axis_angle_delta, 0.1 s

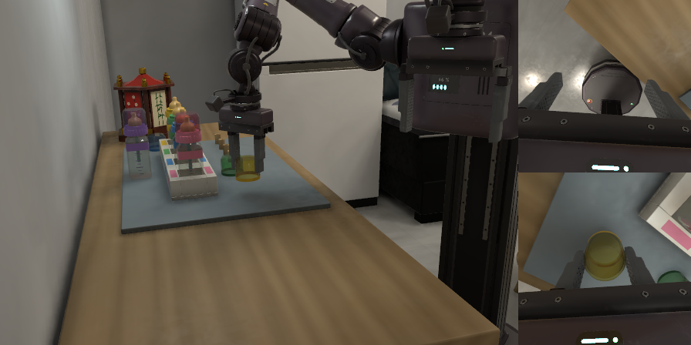R 412 -343 82, 0 0 -100, 6 -100 0, 52. L 501 104 230, 0 0 -100, 0 -100 0, 110. Base. Camera 1180 332 384, -73 -61 -30, -63 77 -3

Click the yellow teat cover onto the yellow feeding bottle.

right position: -0.3 -0.8 3.6; rotation: -0.16 0.96 0.25 0.2; gripper: 4.7
left position: 0.0 0.0 0.0; rotation: -0.98 0.14 0.13 0.1
base: 0.0 0.0 0.0
